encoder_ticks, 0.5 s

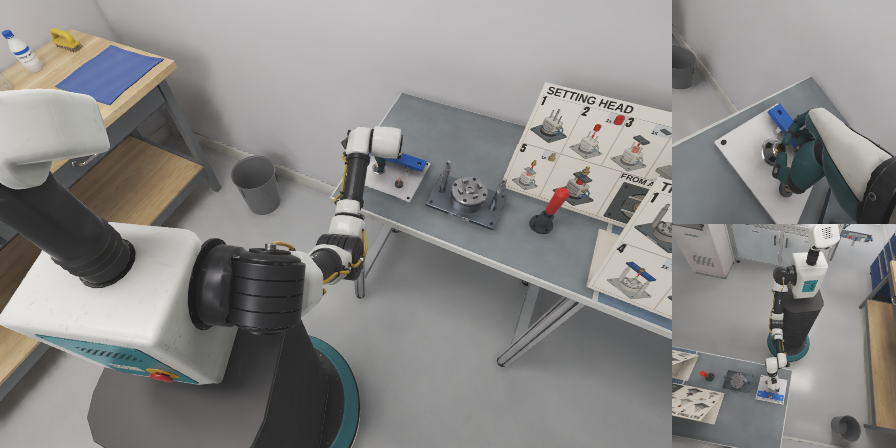R joints 32 9 75 11 -70 -4, 612 -299 58, 0 0 -100, 100 3 0, 4, tips 18 32 107, 19 59 108, 6 44 63, -10 42 57, -22 41 52. Torso joints 423. Base. Camera -174 -346 928, 53 15 -83, 15 -99 -8
2416,2154,2904,2169,1248,2002,4,18,32,107,19,59,108,6,44,63,-10,42,57,-22,41,52,423,0,0,2048

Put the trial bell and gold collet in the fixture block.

2457,2221,3033,2151,1071,2131,0,19,40,103,20,50,103,6,45,63,-10,43,56,-22,41,52,423,0,0,2048
